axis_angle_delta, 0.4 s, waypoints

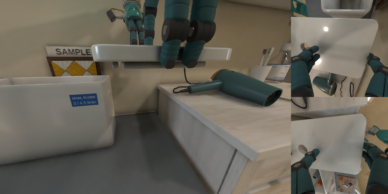R 349 81 1097, 17 11 -98, -80 -57 -20, 106, tips 0 -61 145, 12 62 146, -12 62 146. L 531 217 1098, -16 -14 -98, 79 58 -21, 118, tips 0 76 141, 12 -60 147, -12 -60 147. Base. Head 23 20. Camera 195 37 1075, 87 37 -34, 39 -92 0

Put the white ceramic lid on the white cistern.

right position: 1.2 0.7 0.9; rotation: 0.80 -0.60 -0.02 2.6; gripper: 9.1; thumb: 0.0 -0.1 0.0; index: 0.0 -4.2 -0.2; middle: 0.0 -4.4 -0.2
left position: -1.1 -1.4 0.5; rotation: -0.46 0.39 -0.79 1.8; gripper: 10.3; thumb: 0.0 -5.1 0.2; index: 0.0 0.0 0.0; middle: 0.0 0.1 0.0
base: -0.1 0.1 0.3
head: 0.5 -0.1
